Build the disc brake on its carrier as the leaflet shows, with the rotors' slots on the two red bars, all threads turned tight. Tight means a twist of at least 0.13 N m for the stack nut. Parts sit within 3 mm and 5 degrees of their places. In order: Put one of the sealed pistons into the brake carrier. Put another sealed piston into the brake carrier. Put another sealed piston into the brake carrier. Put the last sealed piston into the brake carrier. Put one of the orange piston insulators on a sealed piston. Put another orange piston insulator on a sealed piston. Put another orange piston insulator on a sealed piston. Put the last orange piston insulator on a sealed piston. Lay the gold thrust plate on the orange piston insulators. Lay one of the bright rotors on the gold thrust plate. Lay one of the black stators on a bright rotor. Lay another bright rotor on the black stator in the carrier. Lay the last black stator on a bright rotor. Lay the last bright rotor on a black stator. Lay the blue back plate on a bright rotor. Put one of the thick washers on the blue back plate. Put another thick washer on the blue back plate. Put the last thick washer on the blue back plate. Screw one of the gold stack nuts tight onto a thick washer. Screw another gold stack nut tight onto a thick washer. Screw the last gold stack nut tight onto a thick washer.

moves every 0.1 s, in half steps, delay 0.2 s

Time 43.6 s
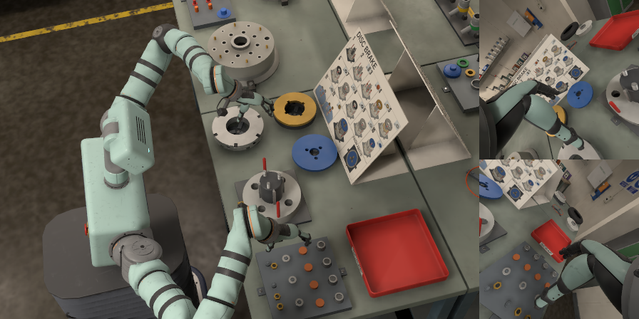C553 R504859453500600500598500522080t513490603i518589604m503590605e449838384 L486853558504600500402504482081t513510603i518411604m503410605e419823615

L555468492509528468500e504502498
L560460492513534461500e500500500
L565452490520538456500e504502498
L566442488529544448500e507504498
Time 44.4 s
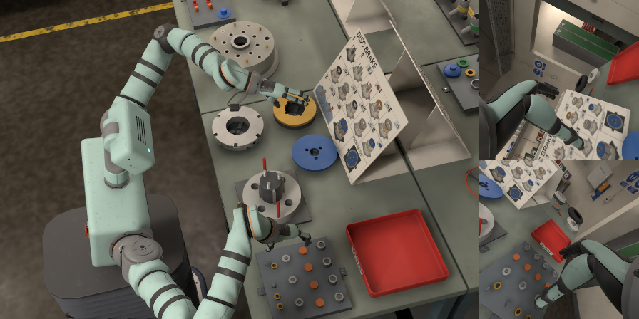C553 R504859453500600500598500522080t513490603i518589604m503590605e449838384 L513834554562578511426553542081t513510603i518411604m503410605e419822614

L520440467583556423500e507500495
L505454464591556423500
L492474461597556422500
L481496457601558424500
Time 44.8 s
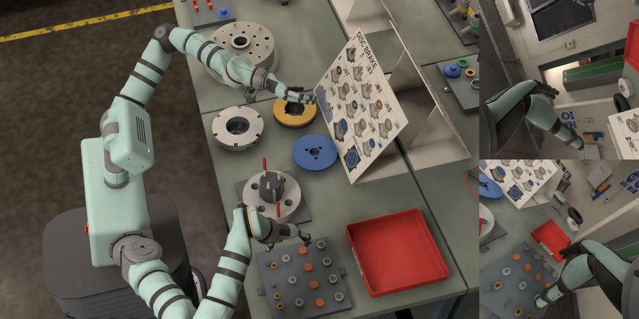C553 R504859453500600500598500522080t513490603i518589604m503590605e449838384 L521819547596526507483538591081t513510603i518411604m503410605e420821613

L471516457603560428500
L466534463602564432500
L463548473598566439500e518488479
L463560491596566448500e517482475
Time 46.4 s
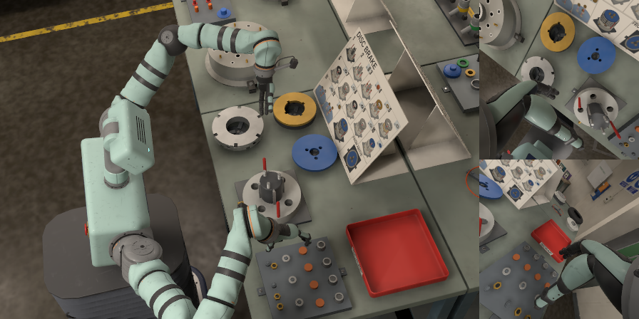C553 R504859453500600500598500522080t513490603i518589604m503590605e449838384 L494848561498562422519423439081t513510603i518411604m503410605e426811600

L487494515510504506500e508498491
L492496509
L495496503502502501500
hold
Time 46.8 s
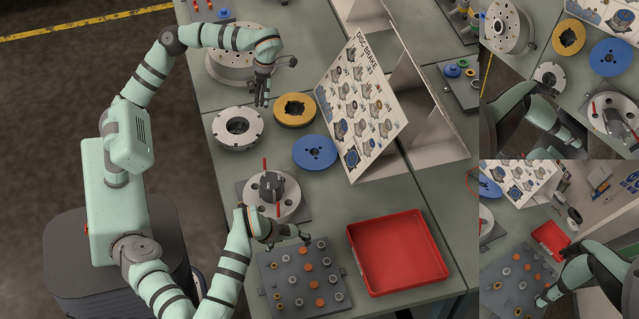C553 R504859453500600500598500522080t513490603i518589604m503590605e449838384 L491847565491569428520430431081t513510603i518411604m503410605e427810598

L497498500
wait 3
L496496502
hold
L494496500
hold
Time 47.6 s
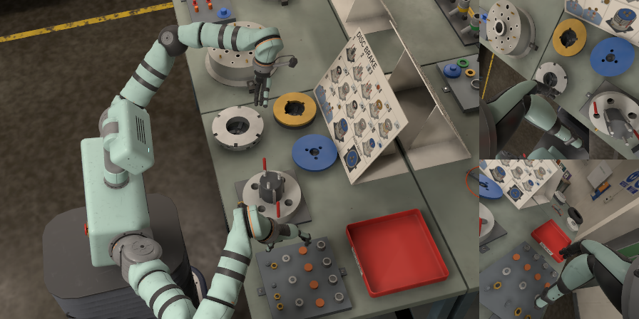C553 R504859453500600500598500522080t513490603i518589604m503590605e449838384 L490847566490569428519431431081t513510603i518411604m503410605e427810598

hold
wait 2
R502496501500498497500
R509494505498494493500
R519494509498492487500e509504505
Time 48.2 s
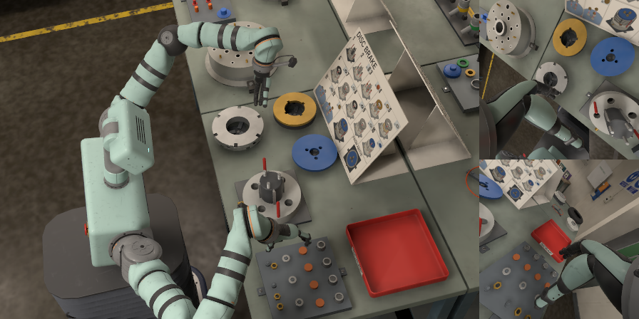C553 R504859453500600500598500522080t513490603i518589604m503590605e449838384 L490847566490569428519431431081t513510603i518411604m503410605e426809598

R529492512497488482500e508498507
R538488514495482475500e506498505
R544484517491476468500e509502505
R550482519487472460500e510504506
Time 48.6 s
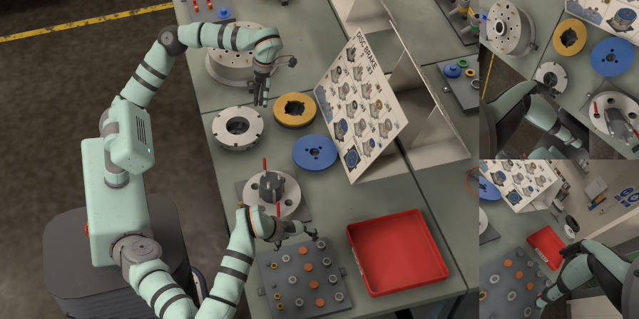C553 R510858454511599498595490530080t513490603i518589604m503590605e450838384 L490847566490569428519431430081t513510603i518411604m503410605e426810598

R557476523483468453500e510502506
R560468526475462446500e512502508
R559462530467458437500e514500512
R554458536460454431500e512498511
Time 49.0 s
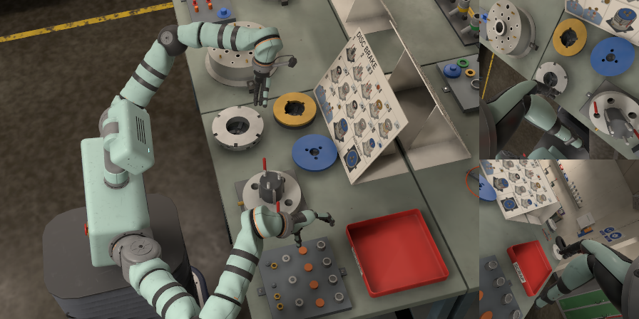C553 R523853459542591492579468553080t513490603i518589604m503590605e452838386 L490847565490569428519431431081t513510603i518411604m503410605e426809598

R544456544451448423500e512500511
R532456552440444416500e514500512
R516462561431442411500e515500513
R498472570425440406500e514498512
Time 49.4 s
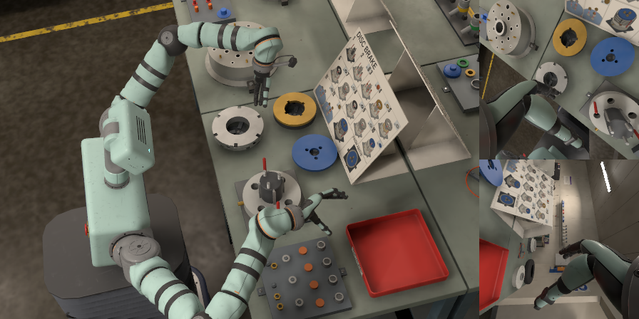C553 R536843467585552491532463587080t513489603i518589604m503590605e454837388 L490847566490569428519431431081t513510603i518411604m503410605e426810598

R478492574420436404500e515500513
R458516575414432401500e514496515
R445538569411428398500e514496515
R445546551409432397500e511494512
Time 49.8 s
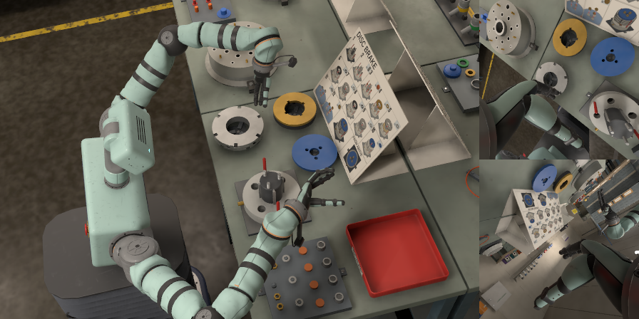C553 R535837484596488525478518596080t513489603i518589604m503590605e457836390 L490847566490569428519431431081t513510603i518411604m503410605e426809598

R455534527411440388500e508488512
R468534506413444387500e505484512
R481540489412444391500
R494552471411446398500
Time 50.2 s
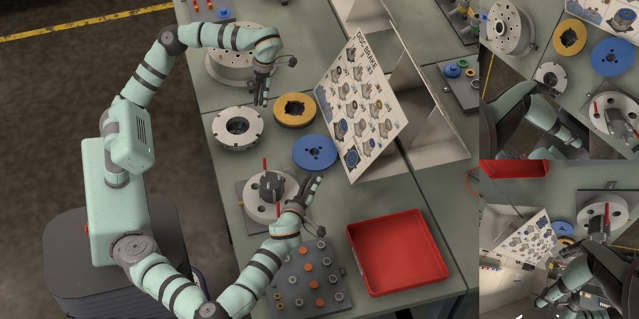C553 R525845494554463576483583552080t513489603i518589604m503590605e458834392 L490847566490569428519431431081t513510603i518411604m503410605e426809598

R505558454412448410500
R515558437409450421500
R526552422409454431500
R532540411412460442500
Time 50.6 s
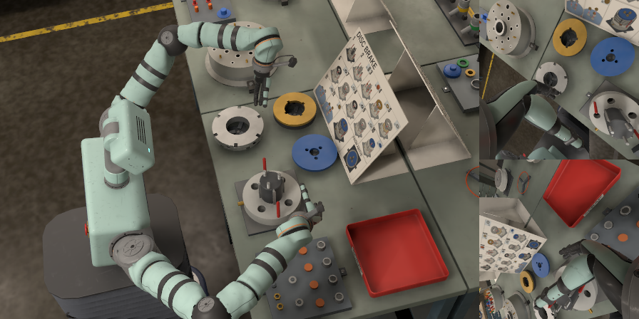C553 R522860487495515599552585489080t513489603i518589604m503590605e458831394 L490847566490569428519431431081t513510603i518411604m503410605e426810598

R537528405416466453500
R537516402419470462500e505492510
R533504407426476470500e503492508
R529494411433482476500e503492508
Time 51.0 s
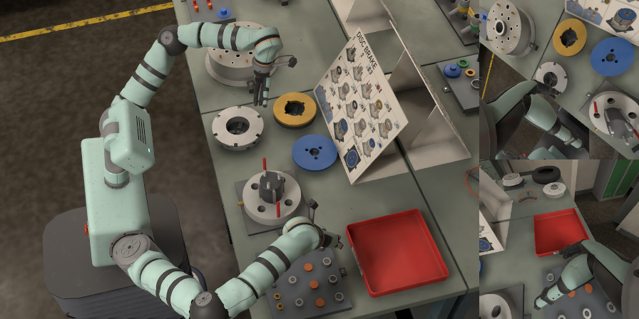C553 R529871466488575565586540469080t513489603i518589604m503590605e457827395 L490847566490569428519431431081t513510603i518411604m503410605e426809598

R524486420441486483500e503492508
R519484432451490486500e503492508
R515484447461494490500e503494508
R509484460468496494500e505498507
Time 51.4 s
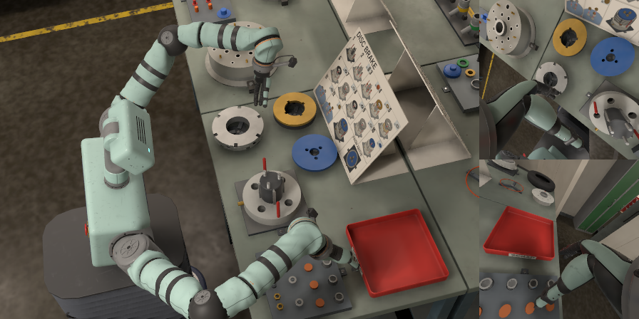C553 R536871445496598521594511469080t513489603i518589604m503590605e457825395 L490847565490569428519431431081t513510603i518411604m503410605e426809598

R504486474479498497500e505498507
R501492487489498498500
hold
hold
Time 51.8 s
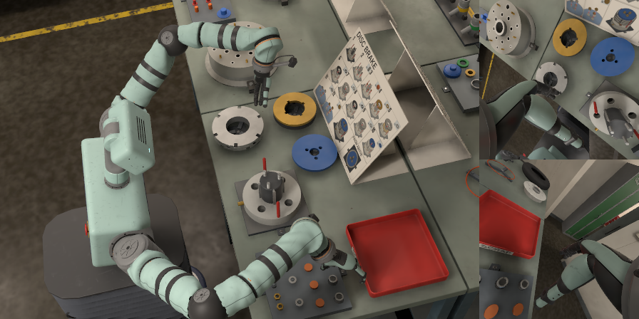C553 R538868436499600501595501470080t513489603i518589604m503590605e456824396 L490847566490569428519431431081t513510603i518411604m503410605e426810598

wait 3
R496494502
R495492503
R496494502
hold
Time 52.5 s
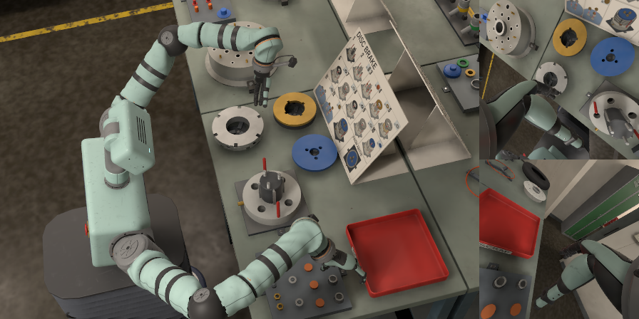C553 R538868436500600500596500471080t513489603i518589604m503590605e456824396 L490847566490569428519431431081t513510603i518411604m503410605e426810598

hold
R497508500t500503501i500497501m500497500
R497522500t500509501i500491501m500491500
R497542500t500512501i500489501m500488500
R499562502t500512500i500488500m500488500
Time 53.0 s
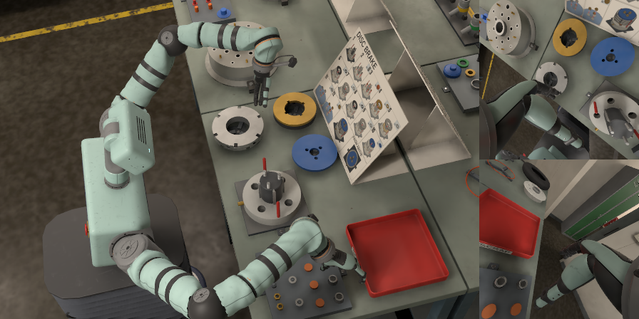C553 R538869436500600500596500471080t513490603i518588604m503589605e456824396 L490847566490569428519431431081t513510603i518411604m503410605e426810598

R497580500t500511500i500489500m500488500
R497588500t500511500i500489500m500488500
R497580500t500512500i500489500m500488500
R496566502i500496500m500498500
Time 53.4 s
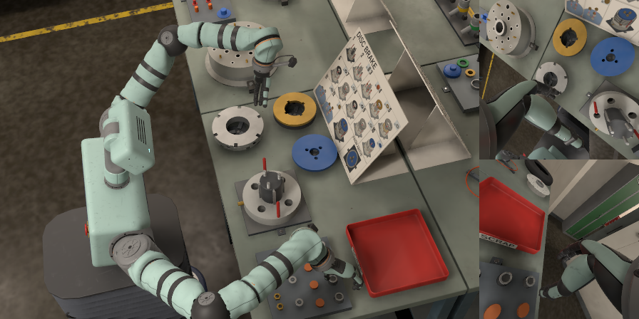C553 R538883436500600500596500471057t513504605i518573606m503574605e458829395 L490847566490569428519431431081t513510603i518411604m503410605e426810598

R496544502t499500500i500498500m500499500
R497524500t500502500i500498500m500498500
R497510500t501510498i500491498m500494499
Rt500501500i500498500m500498500
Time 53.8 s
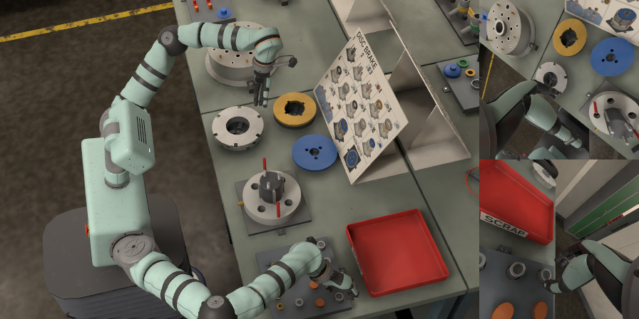C553 R538898436500600500596500471038t513515605i518565606m503566605e461834395 L490847565490569428519431431081t513510603i518411604m503410605e426810598

Rt500506499i500496499m500497499
Rt500497501i500503501m500500501
hold
Rm500501500
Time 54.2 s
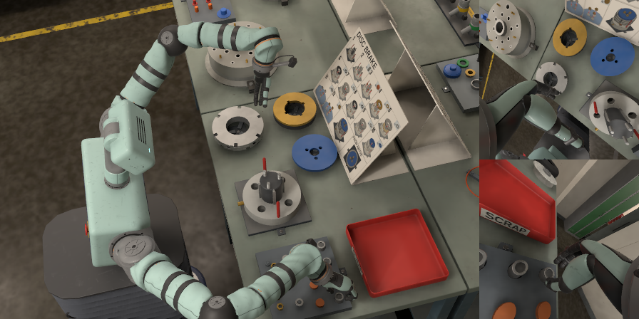C553 R538900436500600500596500471028t513519604i518559605m504562605e461835395 L490847566490569428519431431081t513510603i518411604m503410605e426810598

Rt500498500
hold
Rt500502500i500498500m500498500
R497502500t500506499i500496499m500499500
R497508500t500502500i500498500
R498516499m500499500
R500520500i500501500
